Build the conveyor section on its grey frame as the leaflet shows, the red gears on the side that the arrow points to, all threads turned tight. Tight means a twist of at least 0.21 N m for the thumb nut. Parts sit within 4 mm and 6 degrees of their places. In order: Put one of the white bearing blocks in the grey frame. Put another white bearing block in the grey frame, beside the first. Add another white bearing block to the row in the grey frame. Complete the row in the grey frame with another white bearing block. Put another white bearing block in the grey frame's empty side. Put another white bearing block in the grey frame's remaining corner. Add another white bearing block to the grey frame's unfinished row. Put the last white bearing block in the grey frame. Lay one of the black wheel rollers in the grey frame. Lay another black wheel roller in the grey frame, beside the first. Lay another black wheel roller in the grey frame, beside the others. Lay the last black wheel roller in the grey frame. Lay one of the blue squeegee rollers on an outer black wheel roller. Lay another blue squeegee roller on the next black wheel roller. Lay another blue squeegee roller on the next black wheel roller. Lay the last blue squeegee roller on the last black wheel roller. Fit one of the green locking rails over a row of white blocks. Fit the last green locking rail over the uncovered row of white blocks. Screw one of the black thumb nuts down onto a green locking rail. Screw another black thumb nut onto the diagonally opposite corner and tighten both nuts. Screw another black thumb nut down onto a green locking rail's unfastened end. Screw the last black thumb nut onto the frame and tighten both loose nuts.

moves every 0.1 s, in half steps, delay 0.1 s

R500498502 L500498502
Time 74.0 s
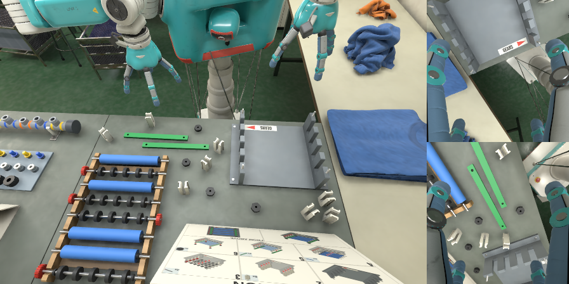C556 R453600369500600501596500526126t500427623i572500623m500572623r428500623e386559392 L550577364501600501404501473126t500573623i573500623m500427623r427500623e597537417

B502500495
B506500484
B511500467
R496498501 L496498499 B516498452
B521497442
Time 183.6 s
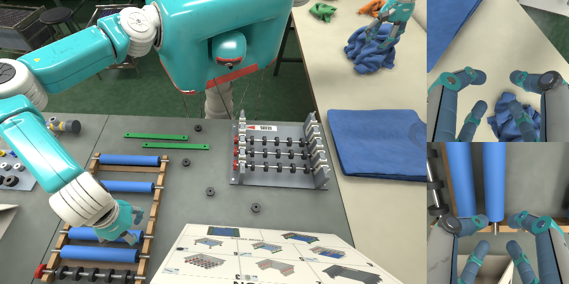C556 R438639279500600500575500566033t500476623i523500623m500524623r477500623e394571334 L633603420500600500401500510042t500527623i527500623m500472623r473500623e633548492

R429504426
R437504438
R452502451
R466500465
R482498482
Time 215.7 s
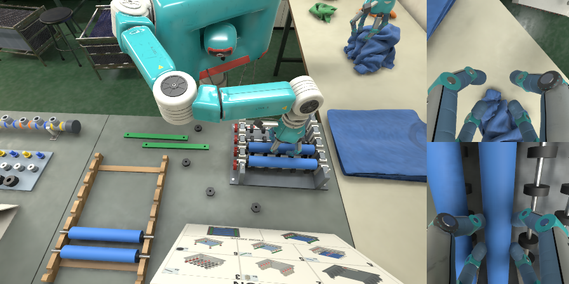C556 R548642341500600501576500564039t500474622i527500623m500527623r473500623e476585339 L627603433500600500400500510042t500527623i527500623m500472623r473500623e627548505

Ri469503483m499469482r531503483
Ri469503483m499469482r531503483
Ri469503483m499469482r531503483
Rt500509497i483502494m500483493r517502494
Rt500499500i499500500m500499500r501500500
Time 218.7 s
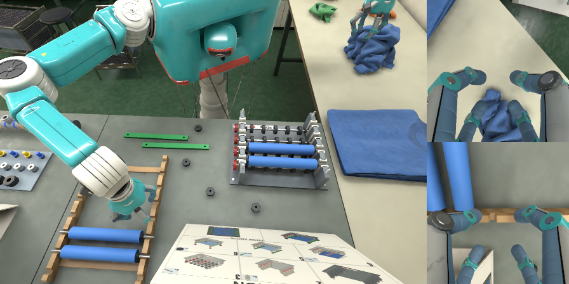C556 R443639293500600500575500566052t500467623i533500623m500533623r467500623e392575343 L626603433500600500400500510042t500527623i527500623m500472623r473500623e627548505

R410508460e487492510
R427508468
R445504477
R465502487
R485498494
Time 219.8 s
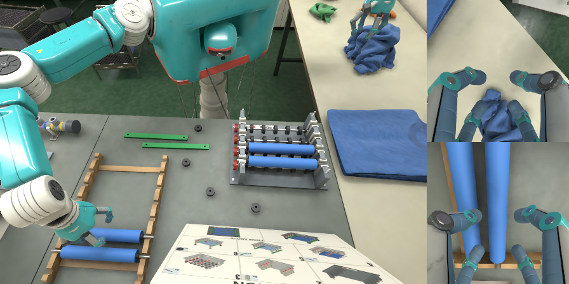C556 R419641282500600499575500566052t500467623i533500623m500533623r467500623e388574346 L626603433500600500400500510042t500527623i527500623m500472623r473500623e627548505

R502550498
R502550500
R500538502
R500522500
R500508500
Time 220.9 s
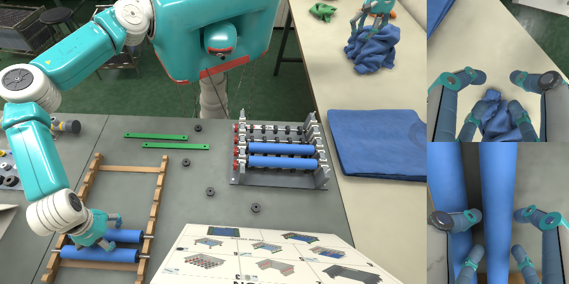C556 R419655281500600500575500566052t500467623i533500623m500533623r467500623e391581345 L627603433500600500400500510042t500527623i527500623m500472623r473500623e627548505

Rt500505500i495500500
Rt500499500i495500500m500495500r499500500
Rt500505499i492500498m500493498r507500498
Rt500514494i480500492m500481492r520500492
Rt500523490i471500485m500471485r531500485
Rt500523489i470500483m500470484r531500484
R500480500
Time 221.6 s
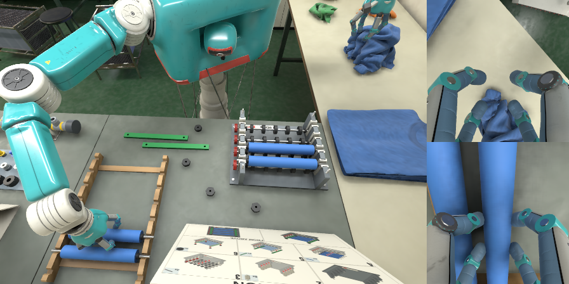C556 R419655281500600500575500566041t500472622i527500623m500527622r472500622e391581345 L626603433500600500400500510042t500527623i527500623m500472623r473500623e627548505

R500450500t500521490
R505418505
R514402516
R538412533
R569446557
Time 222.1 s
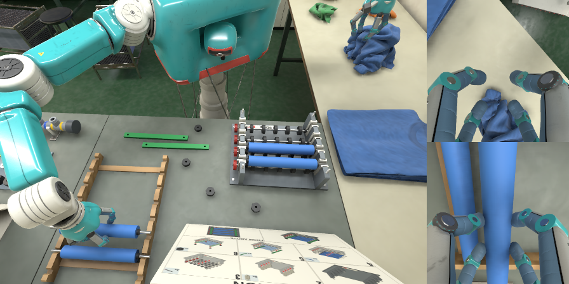C556 R421640283500600500575500566040t500473622i527500623m500527622r472500622e388575346 L626603433500600500400500510042t500527623i527500623m500472623r473500623e627548505

R589472574e498480504
R594484581e504484499
R596488581
R596490581500500500500
R597490577
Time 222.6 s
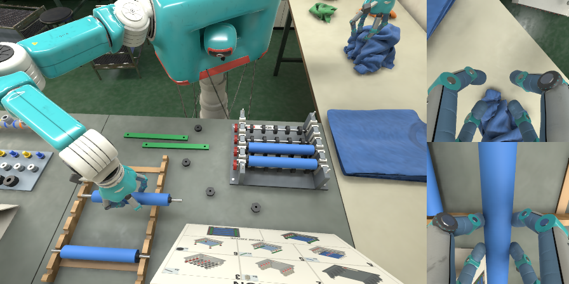C556 R444633302500600500575500566040t500473622i527500623m500527622r472500622e388570347 L626603433500600500400500510042t500527623i527500623m500472623r473500623e627549505

R599490573
R602488572
R604490568500502500500
R606490566
R607488562
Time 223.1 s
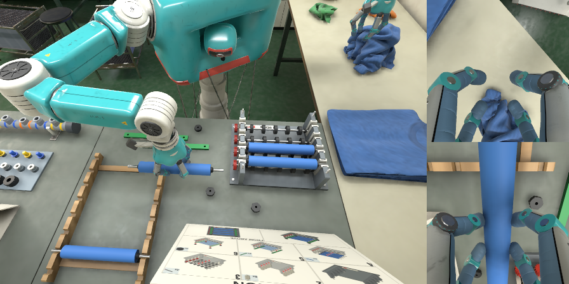C556 R471631322499600500576501565040t500473622i527500623m500527622r472500622e401574338 L626603433500600500400500510042t500527623i527500623m500472623r473500623e627549505

R608488556e599514466
R612490555e610508472
R614490551e613510480
R613490547e618506489
R613488543500500498500
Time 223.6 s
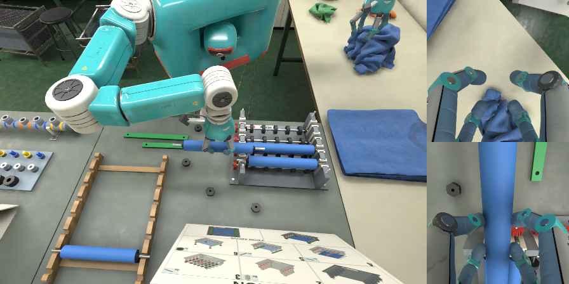C556 R502629337499600500576501565040t500473622i527500623m500527622r472500622e431579329 L627603433500600500400500510042t500527623i527500623m500472623r473500623e627548505

R615488543
R616488541
R614490541
R608498538
R593510532
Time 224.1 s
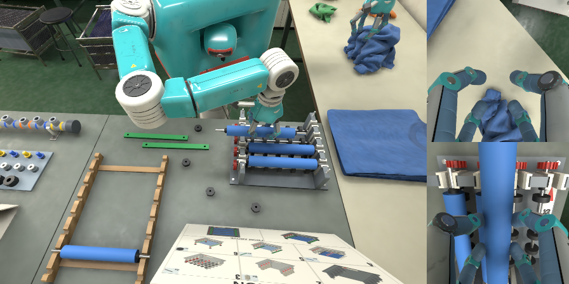C556 R534627348500600500576500565040t500473622i527500623m500527622r472500622e464579333 L627603433500600500400500510042t500527623i527500623m500472623r473500623e627549505

R564524522500502498500
R531534510
R508530503
R500512502t500520491m499470484
Rm499470484
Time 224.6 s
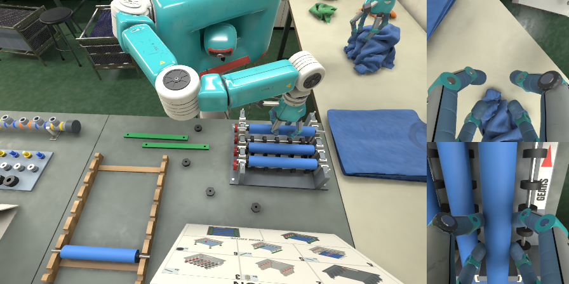C556 R549634353500600501577500564040t500473622i527500623m500527622r472500622e478582340 L627603433500600500400500510042t500527623i527500623m500472623r473500623e627549505

Rm499470484
Rm499470484
R498498500m499470484
R500502500m498470484
R502508502m498470484
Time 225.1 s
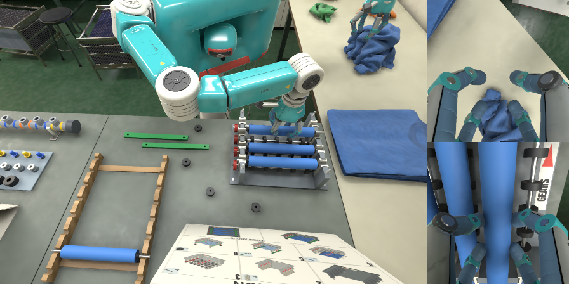C556 R549635353500600501577499564040t500473622i527500623m500527622r472500622e478583340 L627603433500600500400500510042t500527623i527500623m500472623r473500623e627549505

R502512502m498470484
R500512502m498470484
R498510502m498470484
R498510500m498470484
R498510500i470500483m498470484
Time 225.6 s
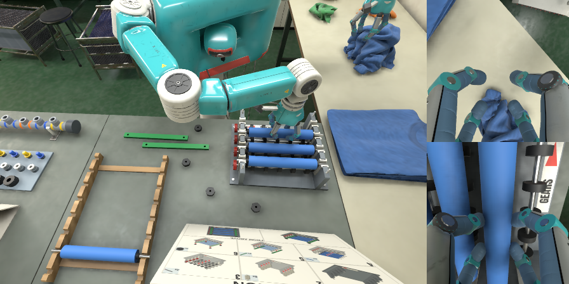C556 R549639353500600501577499564040t500473622i527500623m500527622r472500622e478585340 L627603433500600500400500510042t500527623i527500623m500472623r473500623e627549505

R500508502m498470484
R500506502m498470484
R500504500m498470484
Rm498470484
Rm498470484
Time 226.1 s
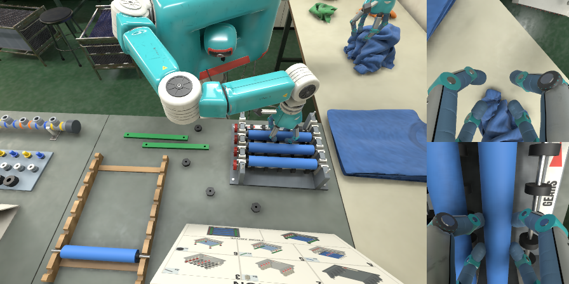C556 R549642353500600501577499564040t500473622i527500623m500527622r472500622e478587341 L627603433500600500400500510042t500527623i527500623m500472623r473500623e627549505

Rm498470484
Rm498470484
Rt500510497i484500494m499484494r517500494
Rt500501500i499500500m500499500r501500500
R498494502t500499500i501500500m500502500r498500500
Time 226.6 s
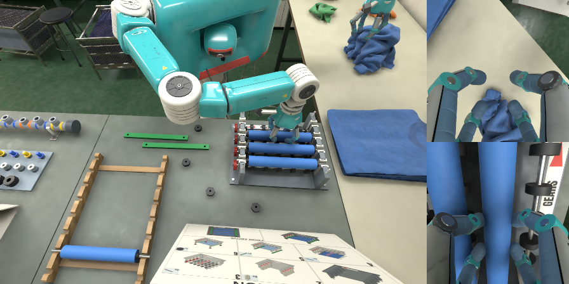C556 R549642353500600501577499564040t500473622i527500623m500527622r472500622e478587341 L627603433500600500400500510042t500527623i527500623m500472623r473500623e627549505

Rt500498500i503500500m500503500r497500500
R498482502t500497500i503500500m500503500r497500500
R498454502e501470496
R477444491i503500500m500503500
R439456476t500498500i503500500r498500500
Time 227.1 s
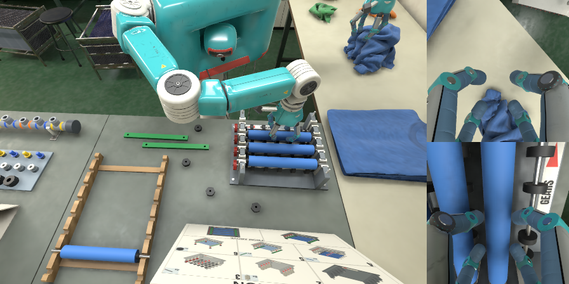C556 R549637353500600501577499564048t500469623i530500623m500530623r469500623e478583340 L627603433500600500400500510042t500527623i527500623m500472623r473500623e627549505

R408476462500498500500m500502500
R395492456m500502500
R391504456500500502500t500499500
R389506455
R389506455
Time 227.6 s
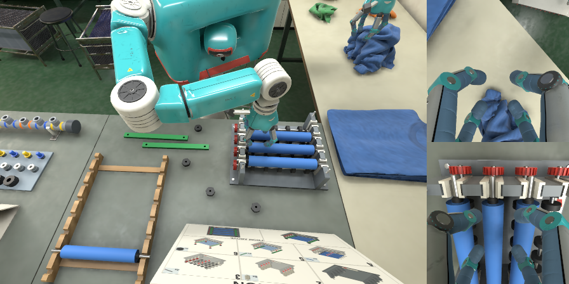C556 R525632343500600500576500565053t500467623i533500623m500533623r467500623e454581331 L627603433500600500400500510042t500527623i527500623m500472623r473500623e627548505

R389506453e386492495
R391506452e391486504
R394506450
R392506446500498500500
R395506442
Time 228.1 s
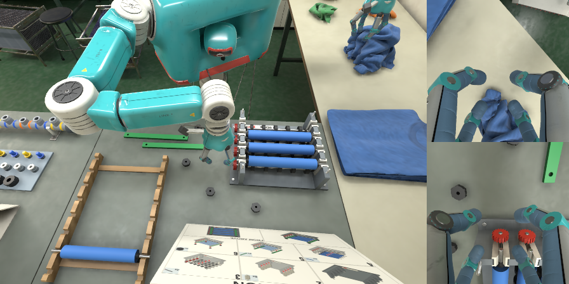C556 R495635330500600500576500565053t500467623i533500623m500534623r467500623e423580330 L627603433500600500400500510042t500527623i527500623m500472623r473500623e627548505

R399506441
R401504437
R402504433
R404506429500500502500
R407506425
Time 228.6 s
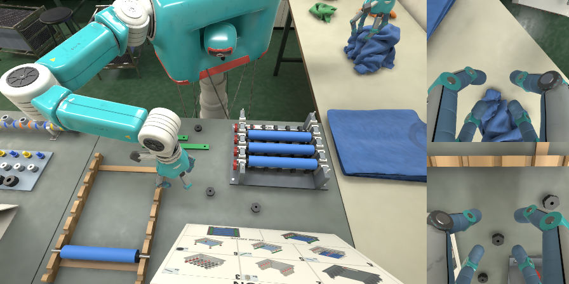C556 R467637313500600500576500565054t500467623i533500623m500534623r467500623e400576339 L626603433500600500400500510042t500527623i527500623m500472623r473500623e627548505

R409506426
R409506424
R411506422e489496509
R413506420e500500500
R415506423500498500500e511506491
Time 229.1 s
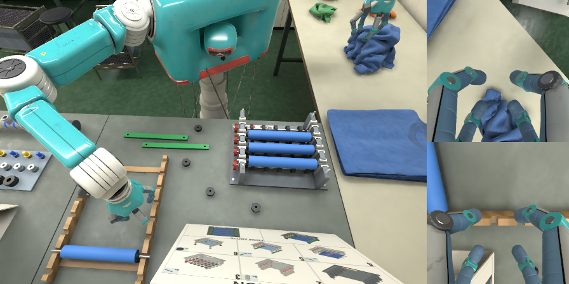C556 R442639291500600500576500565054t500467623i533500623m500534623r467500623e393574343 L626603433500600500400500510042t500527623i527500623m500472623r473500623e627548505

R421504427
R430502435
R444504450
R456502462
R473500476
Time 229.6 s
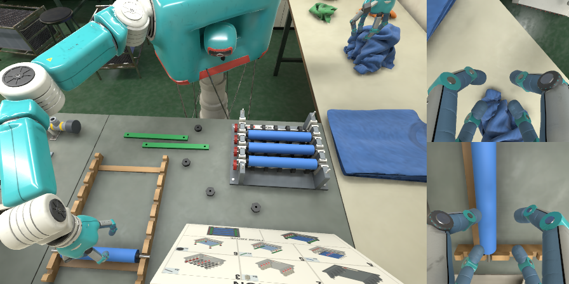C556 R422641272500600500575499566054t500467623i533500623m500534623r467500623e398578340 L626603433500600500400500510042t500527623i527500623m500472623r473500623e627548505

R487498490
hold
hold
R502518500i499500500
R502538500i499500500
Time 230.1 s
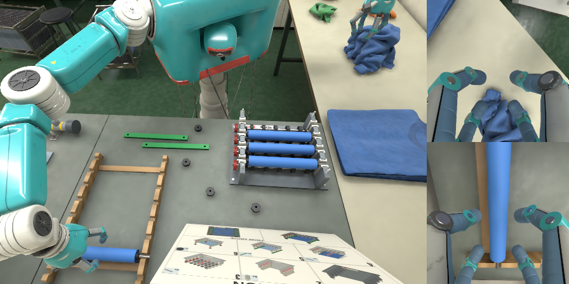C556 R418641269500600500575500566054t500467623i533500623m500534623r467500623e400579339 L626603433500600500400500510042t500527623i527500623m500472623r473500623e627548505

R500548502i499500500
R498548502i501500500
R500538502i501500500
R500522500
R500508500
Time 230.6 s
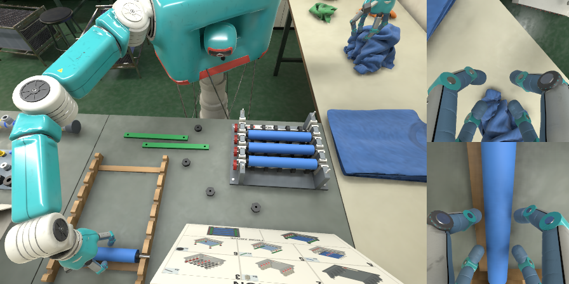C556 R418653269500600500575500566054t500467623i533500623m500534623r467500623e402585338 L626603433500600500400500510042t500527623i527500623m500472623r473500623e627548505

hold
hold
Rt500504500i496500500m500496500r504500500
Ri495500500
Rt500504500i495500500m500496500r504500500
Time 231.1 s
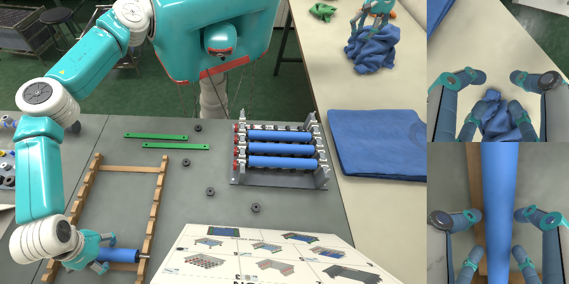C556 R418655269500600500575500566052t500467623i533500623m500533623r467500623e402586338 L627603433500600500400500510042t500527623i527500623m500472623r473500623e627548505

Rt500504500i495500500m500496500r504500500
Rt500504500i500500499m500496500r504500500
Rt500502500m500498500r504500500
Rt500504498i491500497m500493498r507500498
Rt500513495i478500492m500481493r518500493
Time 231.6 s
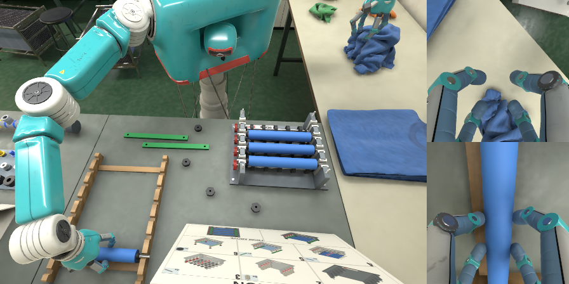C556 R418655269500600500575500566044t500472623i531500623m500530623r471500623e402585338 L627603433500600500400500510042t500527623i527500623m500472623r473500623e627548505

Rt500521490i468500485m500470485r529500485
Rt500521490i468500484m500469484r530500484
R500494500t500519491
R500468502i468500483r530500483
R505440509t500519491r530500484
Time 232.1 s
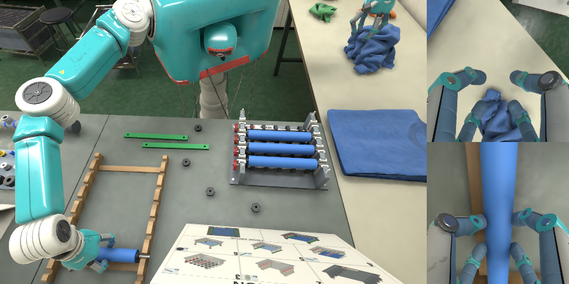C556 R418655269500600500575500566038t500475622i528500623m500528623r473500623e402585338 L626603433500600500400500510042t500527623i527500623m500472623r473500623e627548505

R525434538
R549444571498500500500e444454531
R561462591e447456534
R568476599500502500500e460466529
R572484602e471478522
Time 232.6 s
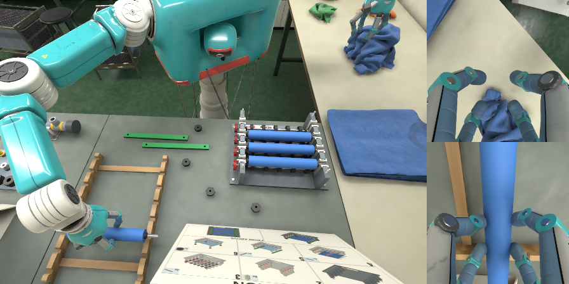C556 R428642282500600499575501566038t500475622i528500623m500527623r473500623e391575344 L626603433500600500400500510042t500527623i527500623m500472623r473500623e627548505

R572486602e482480518
R572484600
R574484600
R576484599
R579484595
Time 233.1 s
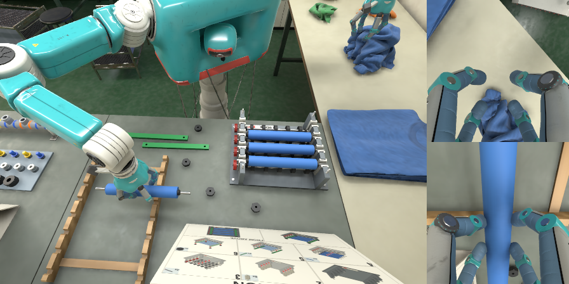C556 R447638310500600499576501565038t500475622i528500623m500527623r473500623e387570348 L626603433500600500400500510042t500527623i527500623m500472623r473500623e627549505

R585484590
R590484584
R595484579
R597484573
R602484566500502500500e601522454
